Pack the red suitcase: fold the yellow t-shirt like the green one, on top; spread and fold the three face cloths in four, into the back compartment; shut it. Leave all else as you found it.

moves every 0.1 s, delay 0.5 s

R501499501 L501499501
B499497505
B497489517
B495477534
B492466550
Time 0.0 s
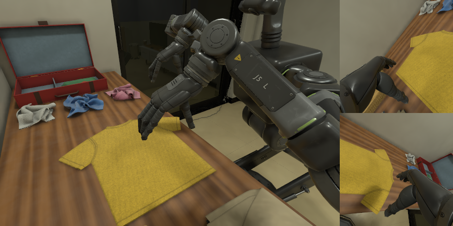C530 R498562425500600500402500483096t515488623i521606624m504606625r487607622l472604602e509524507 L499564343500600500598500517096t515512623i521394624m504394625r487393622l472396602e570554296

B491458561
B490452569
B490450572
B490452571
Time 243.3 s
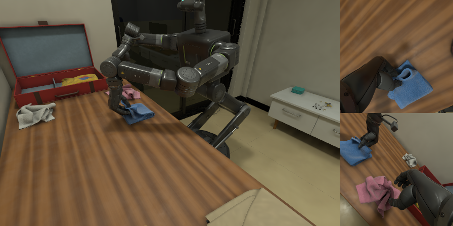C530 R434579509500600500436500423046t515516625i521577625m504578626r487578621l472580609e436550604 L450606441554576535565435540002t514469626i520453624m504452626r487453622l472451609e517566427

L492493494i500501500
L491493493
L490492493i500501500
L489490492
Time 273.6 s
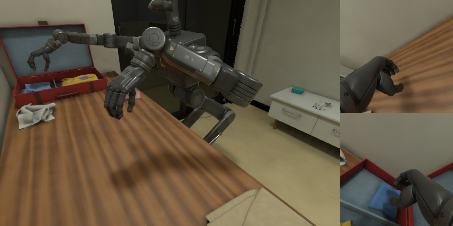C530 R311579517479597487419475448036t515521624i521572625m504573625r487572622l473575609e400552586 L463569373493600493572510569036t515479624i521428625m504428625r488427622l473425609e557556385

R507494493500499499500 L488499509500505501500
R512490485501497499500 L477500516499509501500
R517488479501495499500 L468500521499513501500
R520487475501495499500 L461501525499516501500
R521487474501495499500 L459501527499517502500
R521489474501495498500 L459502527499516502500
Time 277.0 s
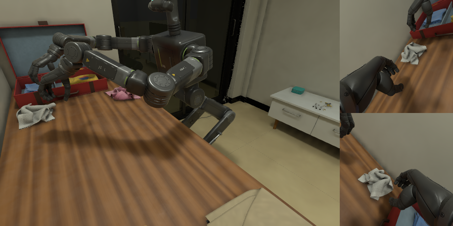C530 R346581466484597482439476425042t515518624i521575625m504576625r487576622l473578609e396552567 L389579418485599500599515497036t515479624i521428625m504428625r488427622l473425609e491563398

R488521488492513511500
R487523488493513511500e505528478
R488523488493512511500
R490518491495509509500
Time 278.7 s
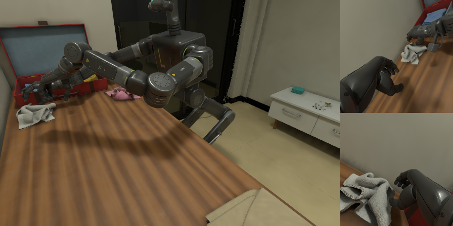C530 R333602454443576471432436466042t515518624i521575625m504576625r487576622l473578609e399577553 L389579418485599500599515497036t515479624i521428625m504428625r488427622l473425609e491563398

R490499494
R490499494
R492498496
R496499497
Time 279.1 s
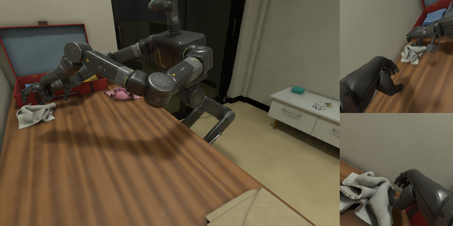C530 R331604453443577471432436466042t515518624i521575625m504576625r487576622l473578609e400578552 L389579418485599500599515497036t515479624i521428625m504428625r488427622l473425609e491563398

R498498499
hold
hold
hold
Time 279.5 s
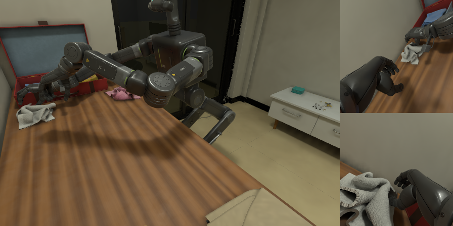C530 R326604451443577471432436466042t515518624i521575625m504576625r487576622l473578609e400578548 L389579418485599500599515497036t515479624i521428625m504428625r488427622l473425609e491563398

hold
hold
hold
R502500501
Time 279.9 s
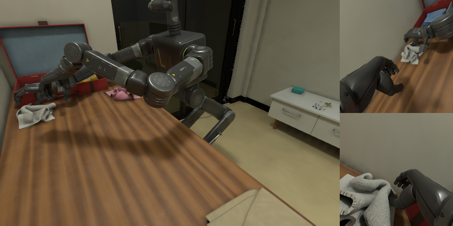C530 R325604450443576471432436466042t515518624i521575625m504576625r487576622l473578609e400578546 L389579418485599500599515497036t515479624i521428625m504428625r488427622l473425609e491563398

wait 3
R501499500t500503500i500498500m500497500r500497500l500497500
R501501500t500505500i500496500m500495500r500494500l500495500
Rt500505500m500495500l500495500
R501501501t500504500i500496500m500495500r500494500l500495500
Rt500504500i500496500m500495500r500494500l500495500
R502499501i500496500m500495500r500494500l500495500
Rt500504500i500496500m500495500r500494500l500495500
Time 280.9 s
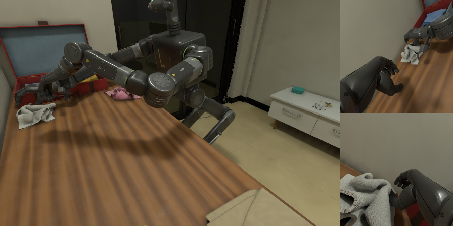C530 R325605450442576471432436466042t515519624i521575625m504575625r487576622l473577609e400578546 L389579418485599500599515497036t515479624i521428625m504428625r488427622l473425609e491563398

Rt500504500i500496500m500495500r500494500l500495500
Rt500504500i500496500m500495500r500494500l500495500
Rt500504500i500496500m500495500r500494500l500495500
Rt500504500i500496500m500495500r500494500l500495500
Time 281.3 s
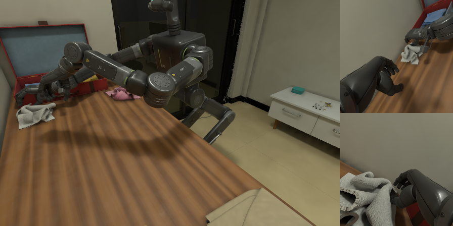C530 R325606450443577471432436466030t515524624i521570625m504569625r487568622l472571609e400578546 L389579418485599500599515497036t515479624i521428625m504428625r488427622l473425609e491563398

Rt500504500i500496500m500495500r500494500l500495500
R502498500t500504500i500496500m500495500r500494500l500495500
Rt500504500i500496500m500494500r500494499l500495500
Rt499504500i500496500m500494500r500494499l500495500
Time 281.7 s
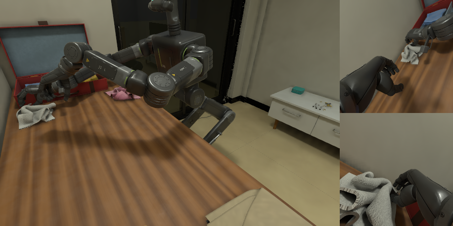C530 R325606450443576471432436466020t515529624i521565625m504563625r487561622l472565609e400578546 L389579418485599500599515497036t515479624i521428625m504428625r488427622l473425609e491563398

R501499501t499505500i500496500m500494500l500495500
Rt500505500i500495500m500494500l500495500
Rt500505500i500495500m500495499l501495500
Rt500507500i500495500
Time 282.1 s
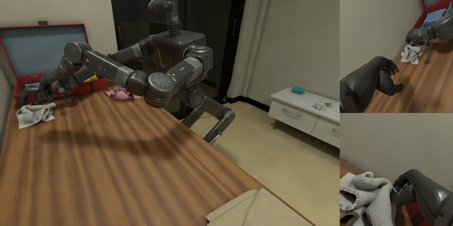C530 R326606450443576471432436466010t516533624i521560625m504557626r487553622l472558609e400578546 L389579418485599500599515497036t515479624i521428625m504428625r488427622l473425609e491563398

Rt500508499i500494499
Rt500505499i500494499l500499500
Rt500506498i500495499
Rt501511497i499495498m501495498
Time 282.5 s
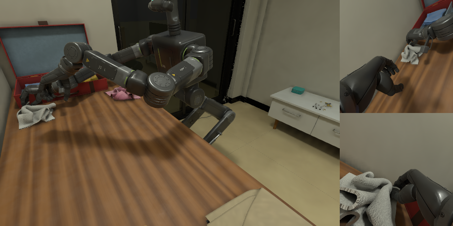C530 R326606450443576471432436466002t515537625i521556625m503551626r487548621l472552609e400579546 L389579418485599500599515497036t515479624i521428625m504428625r488427622l473425609e491563398

Rt501517494i499493497m501494497
Rt502520493i499492496m501493497
R501491500500499499500e497492500 L504498498500501500500
R502482500501498499500e495486502 L508497494500502500500
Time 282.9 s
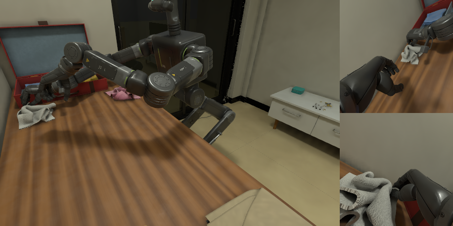C530 R326606450443576471432436466000t515537626i521553626m503550627r487547621l473549609e400579546 L389579418485599500599515497036t515479624i521428625m504428625r488427622l473425609e491563398

R504470500501497498500t501518494 L513496489500503501500
R506463501502496497500 L517496486500503501500
R508458500502495496500 L519496485500504501500
R510458499502495496500 L520496485501504501500
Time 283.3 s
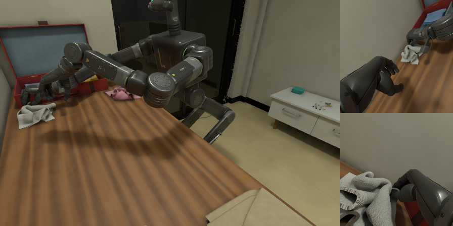C530 R326606450443576471432436466000t515538626i521553626m503550627r487547621l472549609e400579546 L389579418485599500599515497036t515479624i521428625m504428625r488427622l473425609e491563398

R513460498502495496500e496474504 L519496486501504501500
R516460497502494497500e496473503 L520496486500503501500
R518461497503494497500 L520495487500504501500
R520463497502494497500 L520495487500504501500
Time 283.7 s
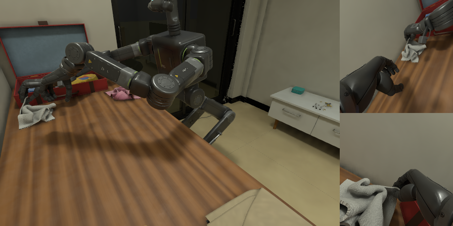C530 R327596450446578470431438462000t515539625i522553626m503550627r487547621l472549609e398572548 L393578415484599500599516494036t515479624i521428625m504428625r488427622l473425609e495563395

R521463496502494497500 L520495486500504501500
R522464496502494497500 L520496487500504501500
R523465496502494497500 L521496488500504501500
R524465495502494497500e501478497 L521495488500504500500
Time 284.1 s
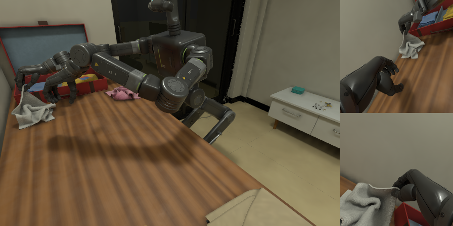C530 R331583449451582469431442457000t515539625i522554626m503550627r487547621l472549609e396562551 L399577409483599502598517489036t515479624i521428625m504428625r488427622l473425609e503564391

R524465495502495498500e502478498 L521495488500504500500
R525466496502495498500 L521495488501504501500
R527468496502494498500 L521496489501503502500
R528468495502494498500 L521495489501502503500
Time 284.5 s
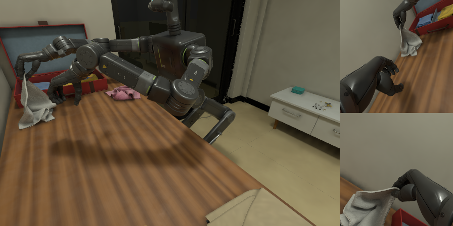C530 R340567447458585468433447448000t516539625i522554626m503550627r487547621l472549609e396554552 L408576403481598503597519483036t515479624i521428625m504428625r488427622l473425609e510565388

R529468495502494498500 L522495490501502503500
R529469495502494498500 L523495490501502503500e523499496
R529470495502494498500 L522495491501503503500
R530472494502494497500 L522495491501503503500
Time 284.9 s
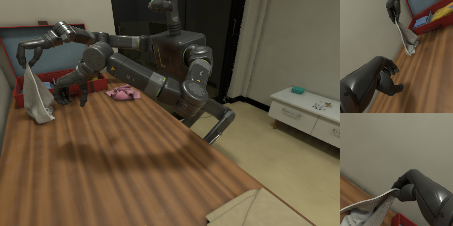C530 R348555445462587467435450443000t516539625i522554626m503550627r487547621l472549609e396545551 L415574399481598504596519479036t515479624i521428625m504428625r488427622l473425609e518566386

R530472494501494498500e505483491 L523495491501502503500
R531473493500494499500e506481491 L523495492501502503500
R532474493500494500500e506484491 L523496493501502503500
R533474492500494500500e507485490 L523493493500502503500
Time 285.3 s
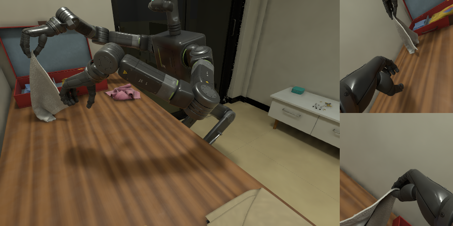C530 R359543443467588467439453436000t516539625i522554626m503550627r487547621l472549609e397539549 L423573394477597506594523476036t515479624i521428625m504428625r488427622l473425609e527566385

R533478492500493500500 L523496494500502503500
R532478492500493500500 L522494494501502503500
R527484493500495500500 L519498496501502502500
R520486495500496500500 L514496496501502502500
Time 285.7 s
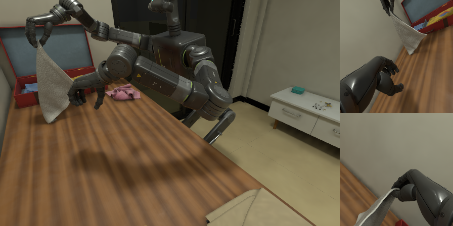C530 R372532440473590466444457430000t516539625i522554626m503549627r487547621l472549609e399532546 L433572390473596508592528473036t515479624i521428625m504428625r488427622l473425609e536567384

R512492498 L508497499
hold
R501498502
hold
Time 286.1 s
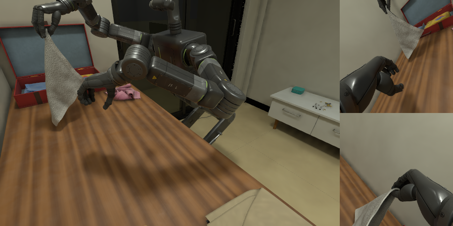C530 R385523436476590464450457425000t516539625i522554626m503549627r487547621l472549609e402526542 L442570387469595510590533471036t515479624i521428625m504428625r488427622l473425609e546565385

hold
hold
hold
R500498502
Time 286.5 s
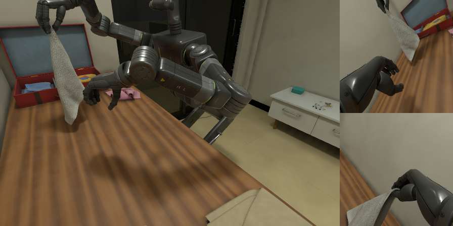C530 R391519434477590463453457423000t516539625i522554626m503549627r487547621l472549609e403524540 L446569386467594511589535469036t515479624i521428625m504428625r488427622l473425609e550565385

hold
hold
hold
hold
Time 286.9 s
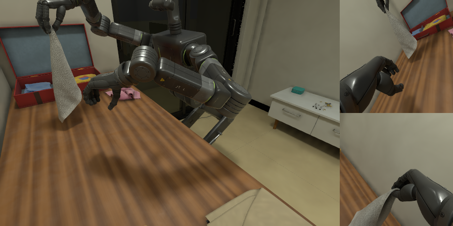C530 R391519434477590463453457423000t516539625i522554626m503549627r487547621l472549609e403524540 L445569386468594511589534469036t515479624i521428625m504428625r488427622l473425609e550565385

hold
hold
hold
hold
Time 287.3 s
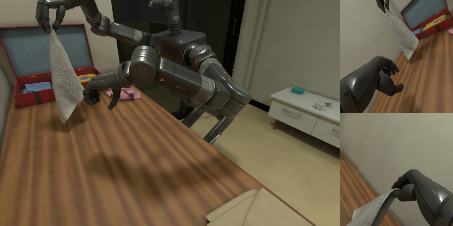C530 R391519434477590463453457423000t516539625i522554626m503549627r487547621l472549609e403524540 L445569386468594511589534469036t515479624i521428625m504428625r488427622l473425609e550565385

hold
hold
hold
hold
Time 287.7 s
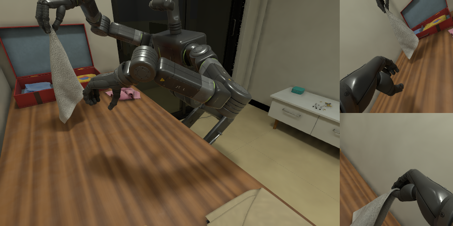C530 R391519434477590463453457423000t516539625i522554626m503549627r487547621l472549609e403524540 L445569386468594511589534469036t515479624i521428625m504428625r488427622l473425609e550565385

hold
hold
hold
hold
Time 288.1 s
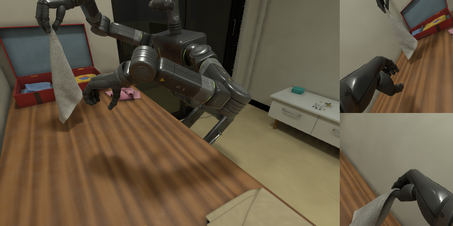C530 R391519434477590463453457423000t516539625i522554626m503549627r487547621l472549609e403524540 L445569386468594511589534469036t515479624i521428625m504428625r488427622l473425609e550565385

hold
hold
hold
hold
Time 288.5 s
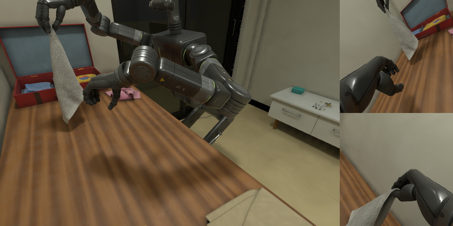C530 R391519434477590463453457423000t516539625i522554626m503549627r487547621l472549609e403524540 L445569386468594511589534469036t515479624i521428625m504428625r488427622l473425609e550565385

hold
hold
hold
hold
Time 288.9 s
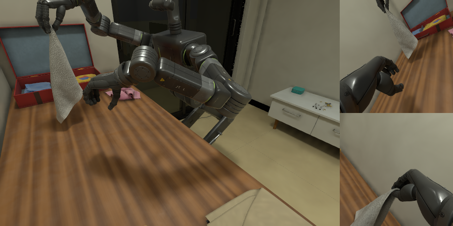C530 R391519434477590463453457423000t516539625i522554626m503549627r487547621l472549609e403524540 L445569386468594511589534469036t515479624i521428625m504428625r488427622l473425609e550565385

hold
hold
hold
hold
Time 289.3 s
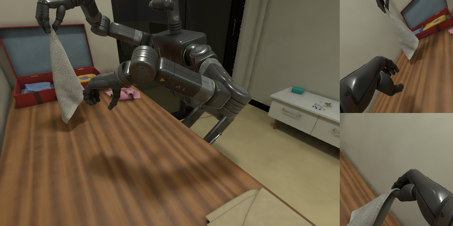C530 R391519434477590463453457423000t516539625i522554626m503549627r487547621l472549609e403524540 L445569386468594511589534469036t515479624i521428625m504428625r488427622l473425609e550565385

hold
hold
hold
hold
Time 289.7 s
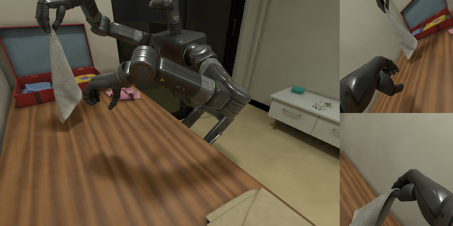C530 R391519434477590463453457423000t516539625i522554626m503549627r487547621l472549609e403524540 L445569386468594511589534469036t515479624i521428625m504428625r488427622l473425609e550565385

hold
hold
hold
hold
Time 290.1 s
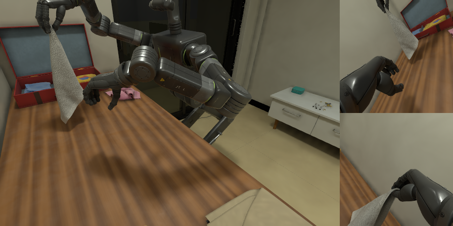C530 R391519434477590463453457423000t516539625i522554626m503549627r487547621l472549609e403524540 L445569386468594511589534469036t515479624i521428625m504428625r488427622l473425609e550565385

hold
hold
hold
hold
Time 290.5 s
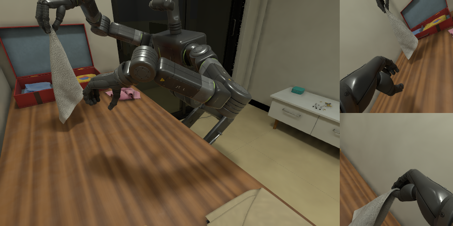C530 R391519434477590463453457423000t516539625i522554626m503549627r487547621l472549609e403524540 L445569386468594511589534469036t515479624i521428625m504428625r488427622l473425609e550565385

hold
hold
hold
hold
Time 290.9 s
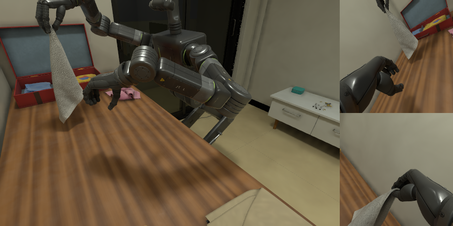C530 R391519434477590463453457423000t516539625i522554626m503549627r487547621l472549609e403524540 L445569386468594511589534469036t515479624i521428625m504428625r488427622l473425609e550565385

hold
B495501500
B482502500
L502498502 B466503500
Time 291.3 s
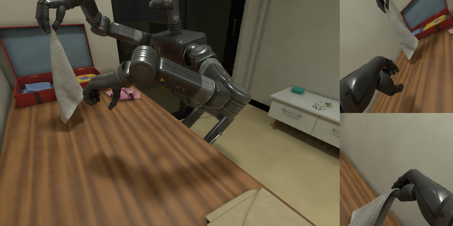C530 R391519434477590463453457423000t516539625i522554626m503549627r487547621l472549609e403524540 L445569386468594511589534469036t515479624i521428625m504428625r488427622l473425609e550565385

R506495505 B452504500
B443505500
B441505500
B444505500
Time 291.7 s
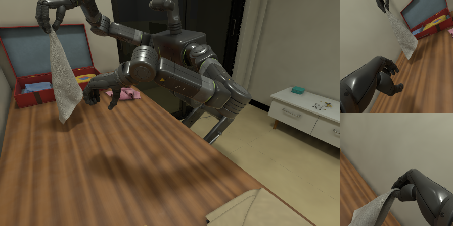C530 R391519434477590463453457423000t516539625i522554626m503549627r487547621l472549609e404524540 L446569386468594511589534469036t515479624i521428625m504428625r488427622l473425609e550565385

B454504500
B467503500
B483501500
hold
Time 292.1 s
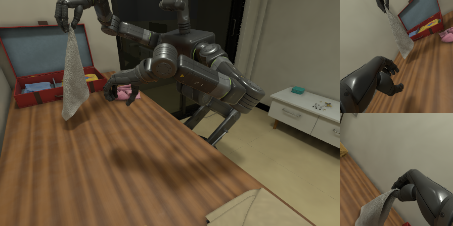C530 R404519441477590463453457423000t516539625i522554626m503549627r487547621l472549609e419524548 L459569393468594511589534469036t515479624i521428625m504428625r488427622l473425609e567565393

hold
hold
hold
hold
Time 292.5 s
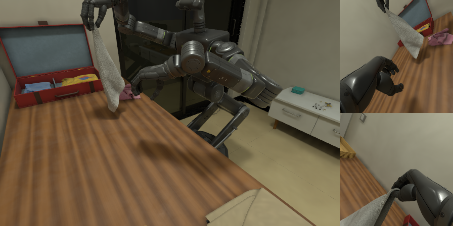C530 R425519452477590463453457423000t516539625i522554626m503549627r487547621l472549609e437524557 L480569403467594511589535469036t515479624i521428625m504428625r488427622l473425609e583565402

hold
hold
hold
hold
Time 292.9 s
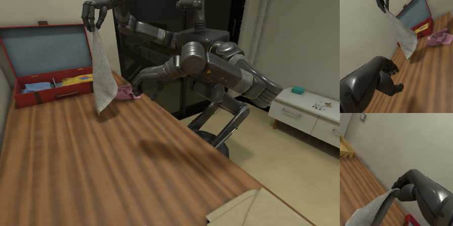C530 R424520452477590463453457423000t516539625i522554626m503549627r487547621l472549609e437525558 L479569403468594511589534469036t515479624i521428625m504428625r488427622l473425609e584565403

hold
hold
hold
hold
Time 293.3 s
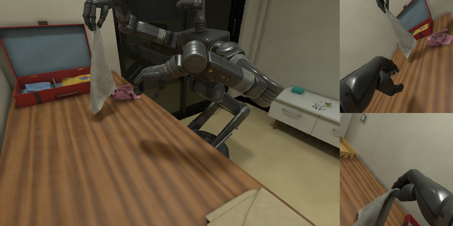C530 R426519452477590463453457423000t516539625i522554626m503549627r487547621l472549609e438524558 L480569404467594511589534469036t515479624i521428625m504428625r488427622l473425609e584565403

hold
hold
hold
hold
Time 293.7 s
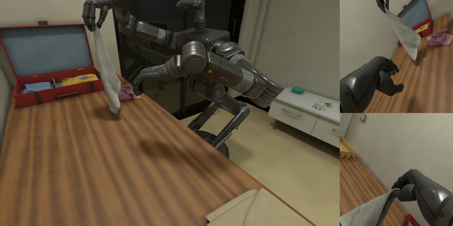C530 R425519452477590463453457423000t516539625i522554626m503549627r487547621l472549609e438524558 L480569404468594511589534469036t515479624i521428625m504428625r488427622l473425609e584565403

hold
hold
hold
hold
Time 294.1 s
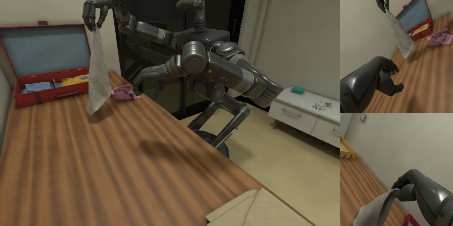C530 R425519452477590463453457423000t516539625i522554626m503549627r487547621l472549609e438524558 L480569404468594511589534469036t515479624i521428625m504428625r488427622l473425609e584565403

hold
hold
hold
hold
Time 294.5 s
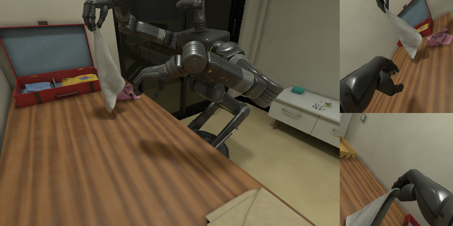C530 R425519452477590463453457423000t516539625i522554626m503549627r487547621l472549609e438524558 L480569404468594511589534469036t515479624i521428625m504428625r488427622l473425609e584565403

hold
hold
hold
hold
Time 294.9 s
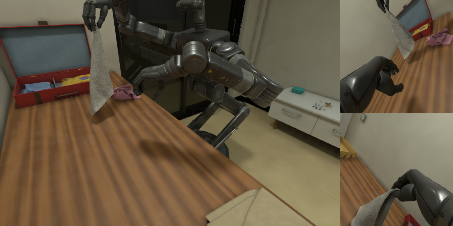C530 R425519452477590463453457423000t516539625i522554626m503549627r487547621l472549609e438524558 L480569404468594511589534469036t515479624i521428625m504428625r488427622l473425609e584565403

hold
hold
hold
hold
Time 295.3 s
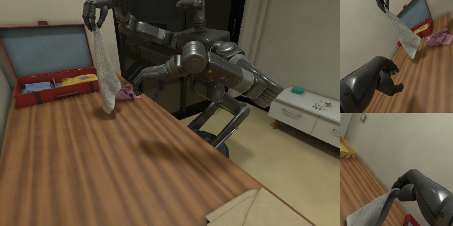C530 R425519452477590463453457423000t516539625i522554626m503549627r487547621l472549609e438524558 L480569404468594511589534469036t515479624i521428625m504428625r488427622l473425609e584565403

hold
hold
hold
hold
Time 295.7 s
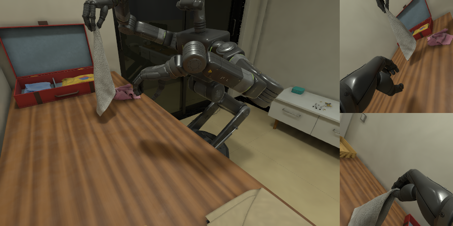C530 R425519452477590463453457423000t516539625i522554626m503549627r487547621l472549609e438524558 L480569404468594511589534469036t515479624i521428625m504428625r488427622l473425609e584565403

hold
hold
hold
hold
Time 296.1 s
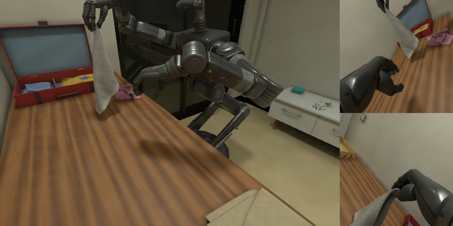C530 R425519452477590463453457423000t516539625i522554626m503549627r487547621l472549609e438524558 L480569404468594511589534469036t515479624i521428625m504428625r488427622l473425609e584565403

hold
hold
hold
hold
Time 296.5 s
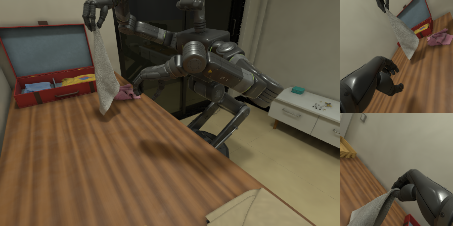C530 R425519452477590463453457423000t516539625i522554626m503549627r487547621l472549609e438524558 L480569404468594511589534469036t515479624i521428625m504428625r488427622l473425609e584565403

hold
hold
hold
hold
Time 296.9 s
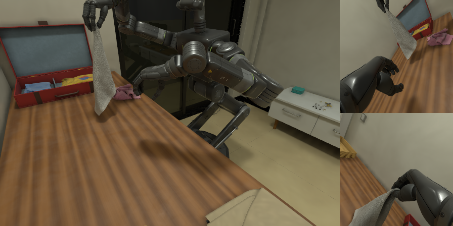C530 R425519452477590463453457423000t516539625i522554626m503549627r487547621l472549609e438524558 L480569404468594511589534469036t515479624i521428625m504428625r488427622l473425609e584565403

hold
hold
hold
hold
